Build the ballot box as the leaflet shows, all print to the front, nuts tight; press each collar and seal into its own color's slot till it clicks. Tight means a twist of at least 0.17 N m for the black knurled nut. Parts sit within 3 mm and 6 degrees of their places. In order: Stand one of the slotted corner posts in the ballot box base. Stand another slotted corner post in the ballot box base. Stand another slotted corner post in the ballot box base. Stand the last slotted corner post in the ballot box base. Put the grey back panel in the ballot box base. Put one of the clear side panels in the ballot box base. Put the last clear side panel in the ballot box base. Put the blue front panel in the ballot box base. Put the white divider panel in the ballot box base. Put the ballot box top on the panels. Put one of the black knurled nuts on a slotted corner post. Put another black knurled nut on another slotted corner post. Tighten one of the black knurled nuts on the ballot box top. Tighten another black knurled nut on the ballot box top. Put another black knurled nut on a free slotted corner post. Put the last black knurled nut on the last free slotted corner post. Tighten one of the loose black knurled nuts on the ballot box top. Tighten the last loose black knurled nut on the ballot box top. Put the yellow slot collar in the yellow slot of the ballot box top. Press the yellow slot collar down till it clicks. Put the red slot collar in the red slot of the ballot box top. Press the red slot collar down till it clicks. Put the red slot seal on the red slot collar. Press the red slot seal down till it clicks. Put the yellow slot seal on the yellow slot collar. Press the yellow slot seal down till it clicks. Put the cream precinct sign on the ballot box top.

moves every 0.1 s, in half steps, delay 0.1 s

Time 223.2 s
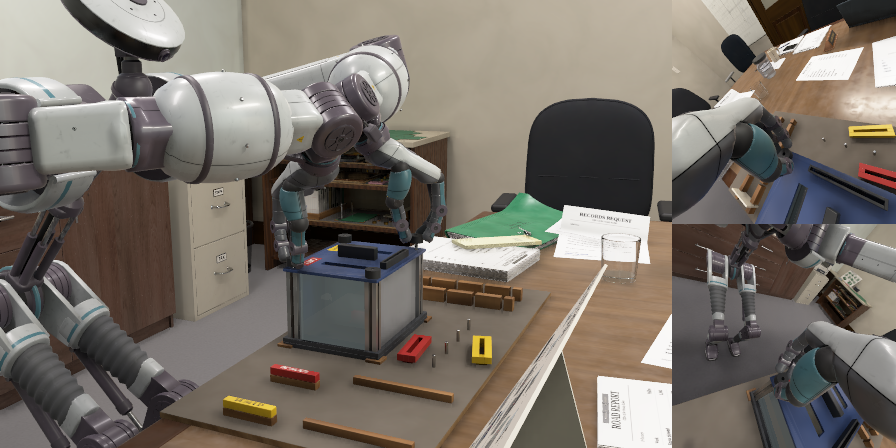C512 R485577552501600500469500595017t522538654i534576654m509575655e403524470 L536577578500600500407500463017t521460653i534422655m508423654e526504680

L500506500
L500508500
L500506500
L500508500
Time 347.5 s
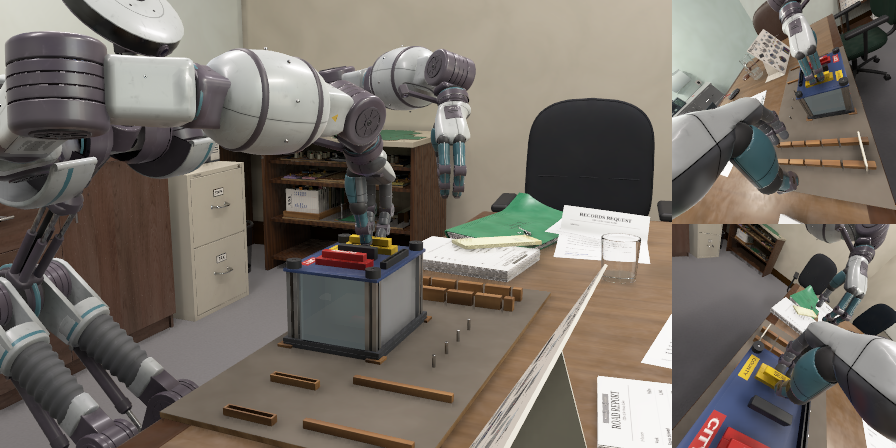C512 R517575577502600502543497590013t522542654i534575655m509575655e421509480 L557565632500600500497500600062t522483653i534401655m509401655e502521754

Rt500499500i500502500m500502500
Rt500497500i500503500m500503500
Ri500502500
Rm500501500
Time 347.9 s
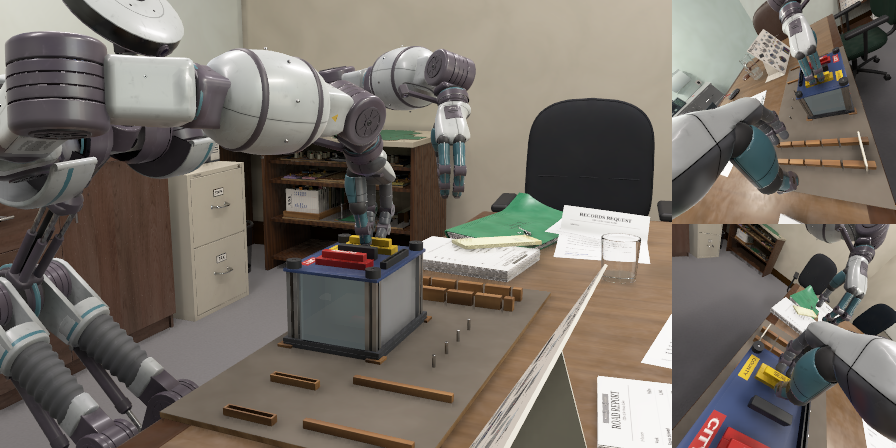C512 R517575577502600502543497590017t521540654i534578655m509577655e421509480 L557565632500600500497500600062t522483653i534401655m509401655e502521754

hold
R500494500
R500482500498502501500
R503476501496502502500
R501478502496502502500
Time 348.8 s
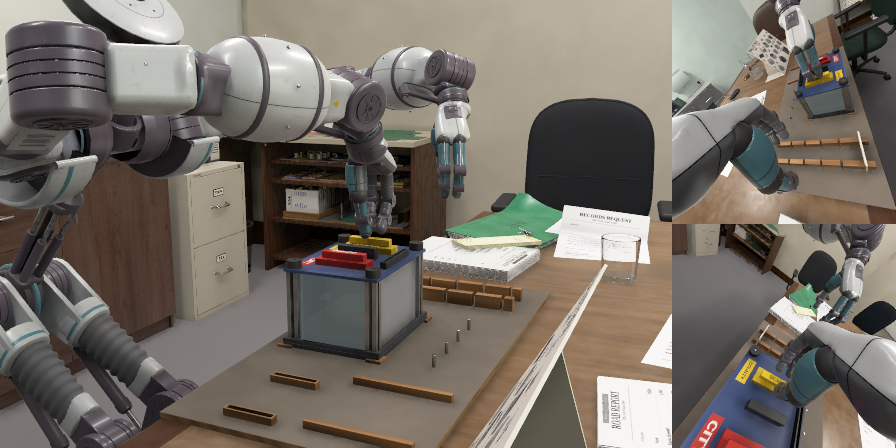C512 R517571577501600500544500590019t521539654i534578655m509578655e421506481 L557565632500600500497500600062t522483653i534401655m509401655e502521754

Rt500505500i500496500m500496500
Rt500506500i500495500m500495500
Rt500506500i500494500m500495500
Rt500506500i500494500m500495500
Rt500505500i500494500m500495500
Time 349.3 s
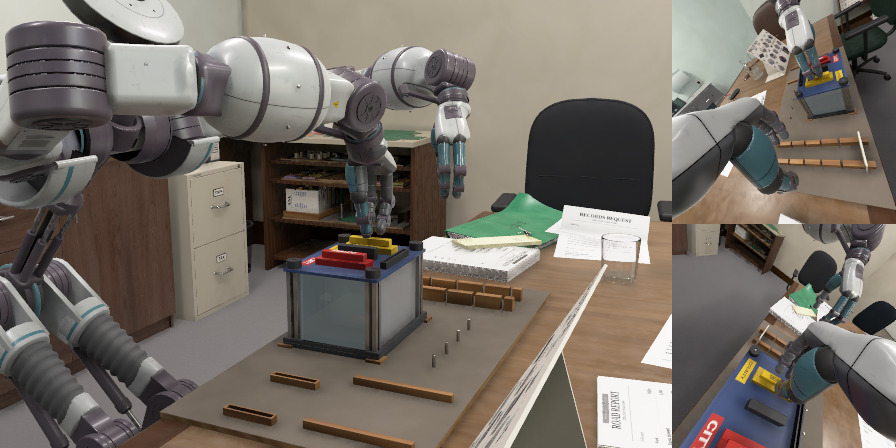C512 R517571577501600500544500590008t522545654i534573655m509573655e421506481 L557565632500600500497500600062t522483653i534401655m509401655e502521754

Rt500505500i500494500m500495500
Rt500505500i500494500m500495500
Rt500503499i500498499m500499499
R500502500t500507498i499496499m500496499
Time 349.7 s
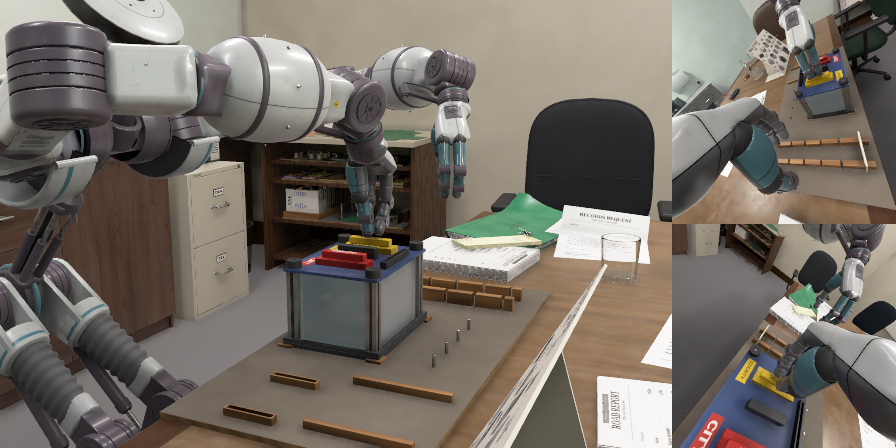C512 R517571577501600500544500590000t522550654i534566655m509567655e421506481 L557565632500600500497500600062t522483653i534401655m509401655e502521754

R500506500t500509497i499495498m500496498
R500510500t501512496i499493498m499494498
R500512500t501510497i499494498
R500510500t501509497e500500500
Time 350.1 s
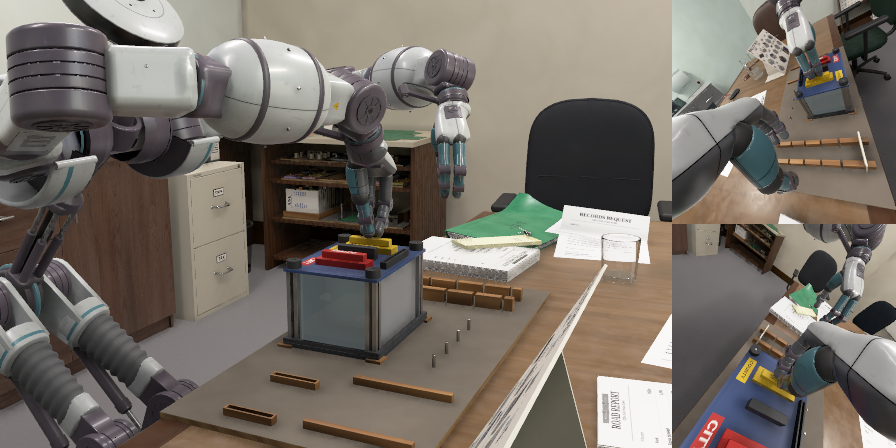C512 R517572577501600500544500590000t521553653i534564655m509565654e421507481 L557565632500600500497500600062t522483653i534401655m509401655e502521754

R499512498i499496498e501498502
R499512498t501508498i499497499m500497499
hold
R499512498t501508497
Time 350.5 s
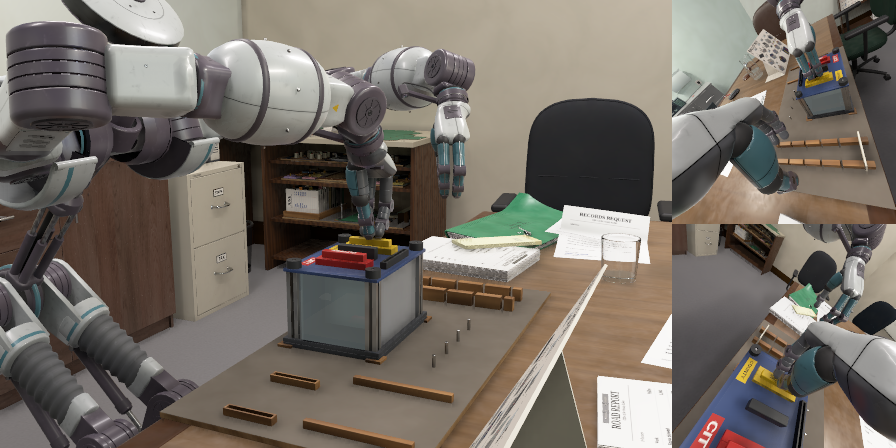C512 R517573578501600500544499590000t521553653i534563654m508564654e421506481 L557565632500600500497500600062t522483653i534401655m509401655e502522754

Rt501506498m500498499
Rt501505498i499498499
Rt501507498i499497499m500497499
hold
hold
Rt501507498m500498499
Rt501506498i499498499
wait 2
Rt501507498i499497499
Rt501508498
hold
Rt501507498i500497499
Rt501505498i500498499
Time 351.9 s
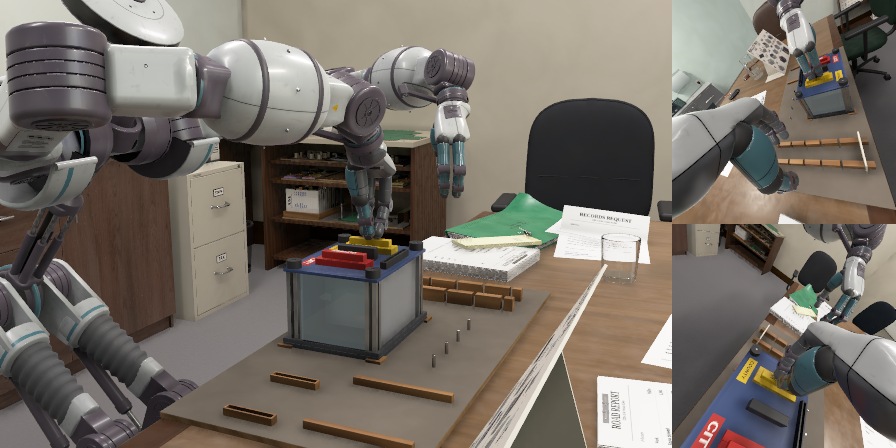C512 R517572578501600500544499590000t521552653i534563654m509564654e421506481 L557565632500600500497500600062t522483653i534401655m509401655e502522754

hold
Rt501506498
Rt501508497i499497499m500497499
Rt501509497
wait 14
R501498497t501506498i499498499m500499499 L496506500500496500500t500497500i500503500m500504500
R499482494500502500500t501497499i500506500m500506500 L488512499500488500500t500493500i500507500m500507500
R493458477500506500500t500485500i501513501m500513500 L475524499500478500500t500490500i500510500m500510500
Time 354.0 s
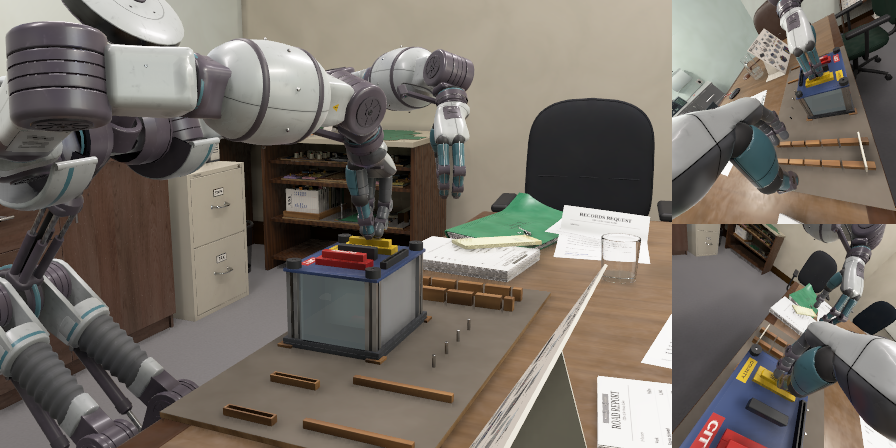C512 R517571577501600500544499590000t521552653i533565654m509566654e420506481 L556566632500600500494500600056t522480653i534404655m509404655e501522755

R482444453500512500500t500480501i501515501m500513500e451476482 L464530500500470500500t500489500i500511500m500511500
R471452423500516500500i500514500m500514501e429478473 L457536499500466500500t500490500i500511500m500511500
R465474401500518500500e413492465 L454538498499464498500t500491500i500511500m500511500
R462492387501518502500e407510461 L454542496500462500500t500491500i500505500m500506500
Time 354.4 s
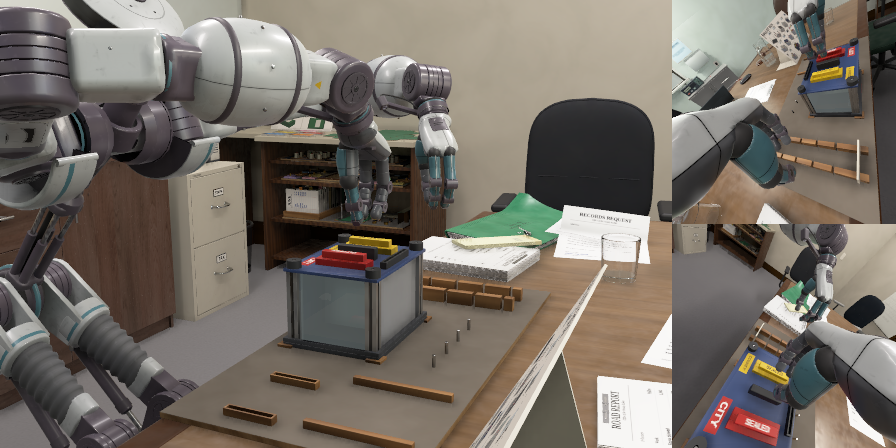C512 R512563563501600500553499585028t521534654i534582654m509582655e407503476 L548573632500600500471500596030t522468653i534418655m509418655e497524760

R464502386499518503500m500501500e408518463 L454542498500462500500t500497500i500505500m500505500
R463504389499518503500e411520468 L454542498500462500500t500497500
R462504392498518501500e413520474 L455540500500462500500m500502499
R461504390498518501500e412522476 L454540498500462500500t500489497i499505498m500506497
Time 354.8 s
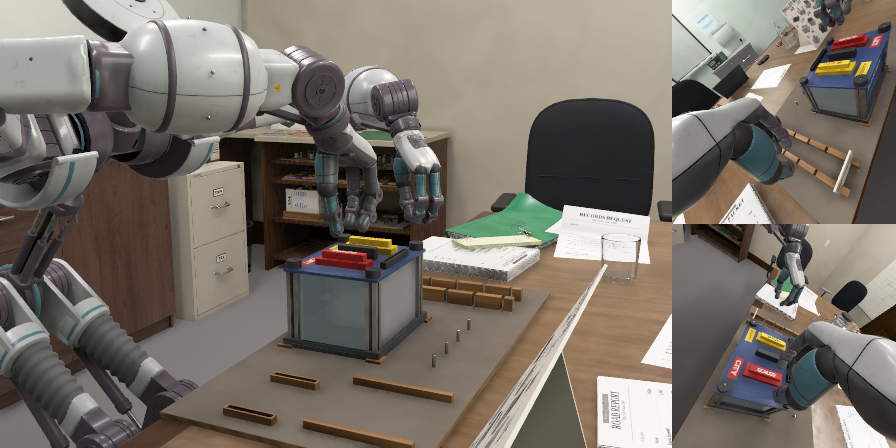C512 R504563540501600500563499577030t521532654i534583654m509583655e388507469 L539581632500600500447500585020t522463653i534422655m509423655e493526764

R462506387498518501500e417522481 L454540498500462500500t499498500i500501500m500500499
R462506387498518501500e421522485 L454542496500462500500t500496499i500502500m500502500
R463506389498518501500e425526488 L454540498500462500500t501492498i500504499m500503499
R464504391500518500500e431524492 L456540497502464499500t500502501i500499500m500498501
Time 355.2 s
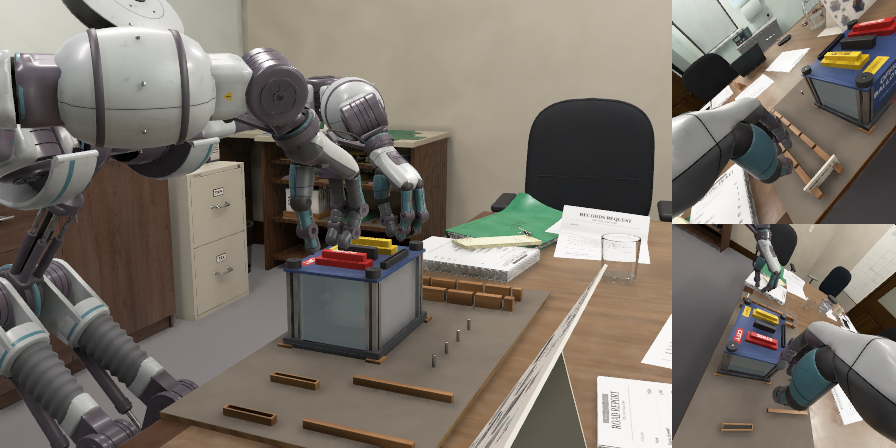C512 R497564517501600500573500569030t521532654i534583654m509583655e372512465 L530589631500600500426500567011t522457652i533426654m509426653e493528764

R464504395501518502500e435520494 L457538499502464499500
R467502407499516503500e447516497 L463532498500468500500
R473504422498512501500e459518498 L470528499500474500500
R482502446498508501500e475512499 L481518498500484500500
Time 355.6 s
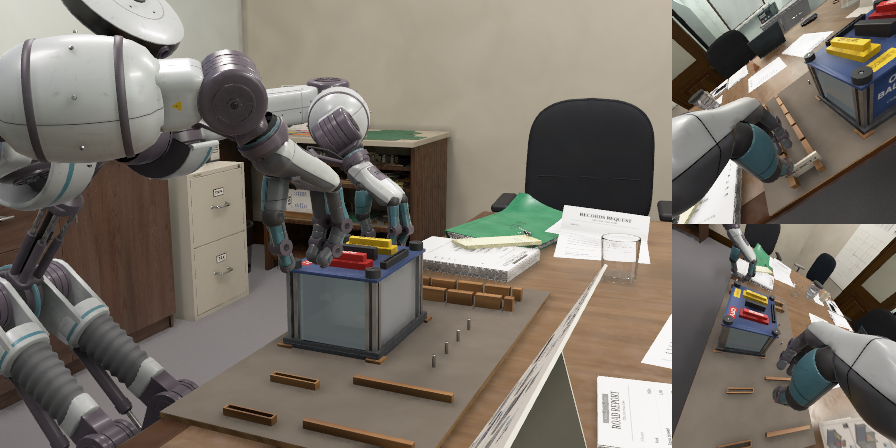C512 R490565498500600500580500560030t521532654i534583654m509583655e360516464 L522596631500600500413500549017t521460653i533423654m509423654e497529760

R490502467e487504500 L487512500501490502500
R495502485498502501500e496502500 L494508501
Re494496501 L498504501502498499500
hold
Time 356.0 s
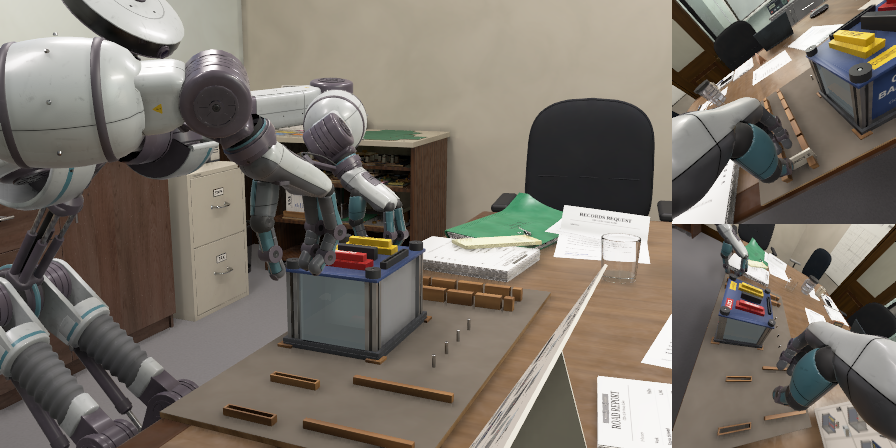C512 R489565494500600500581500558030t521532654i534583654m509583655e358517464 L521598631500600500411500545017t521461653i533423654m509423654e499529759

hold
hold
hold
L500506500
L500512500501502502500
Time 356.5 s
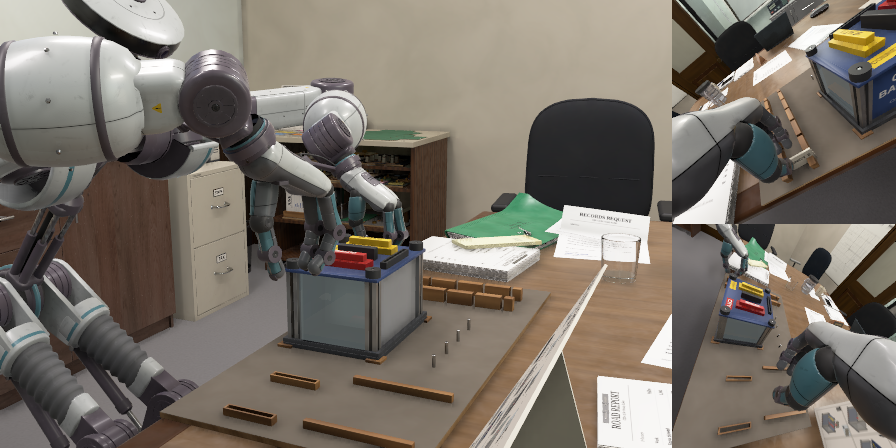C512 R488565494500600500581500558030t521532654i534583654m509583655e358516464 L521598631500600500411500545017t521461653i533423654m509423654e499529758

L500518500
L500524500
L500528500
L501528502
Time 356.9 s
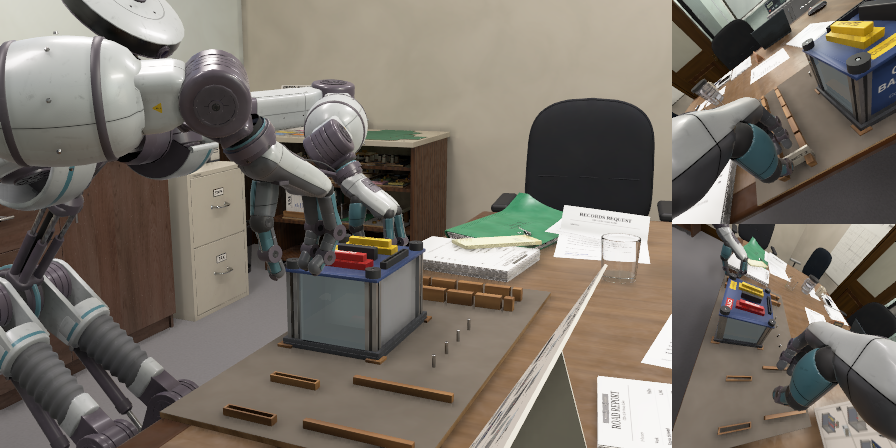C512 R489565494500600500581500558030t521532654i534583654m509583655e358516464 L520603631499600501411499546017t521461653i533423654m509423654e499530758

L501522502
L500516500
hold
hold
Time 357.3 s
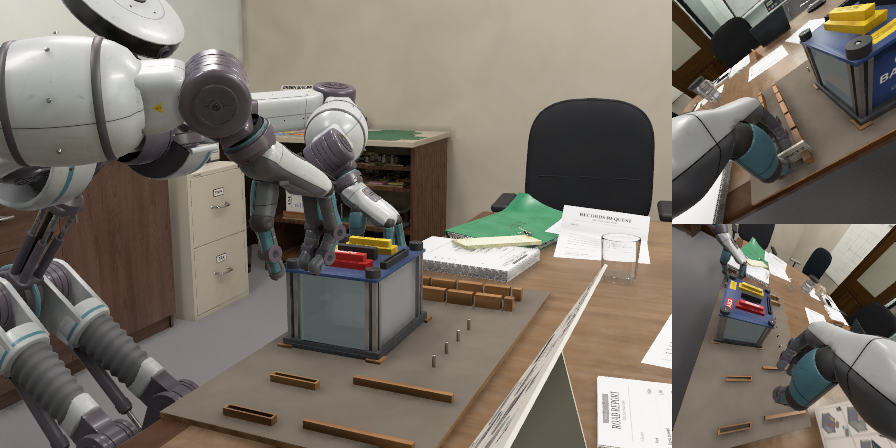C512 R489565494500600500581500558030t521532654i534583654m509583655e358516464 L521606631499600501411499546017t521461653i533423654m509423654e499532758

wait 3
Lt500496500i500502500m500503500
Lt500494500i500504500m500505500
hold
Lt500495500i500504500m500505500
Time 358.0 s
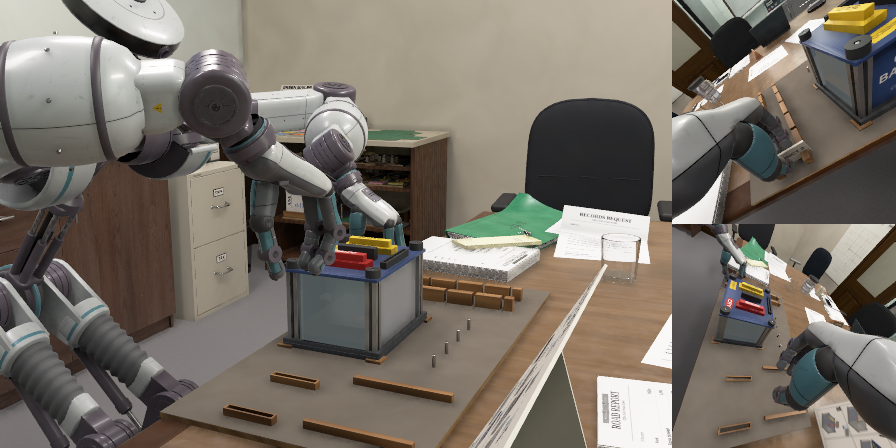C512 R489565494500600500581500558030t521532654i534583654m509583655e358516464 L521606631499600501411499546010t521457653i533426654m509426654e500532758

Lt500495500i500504500m500505500
Lt500495500i500504500m500505500
Lt500495500i500504500m500505500
Lt500500499i500505500m500500499
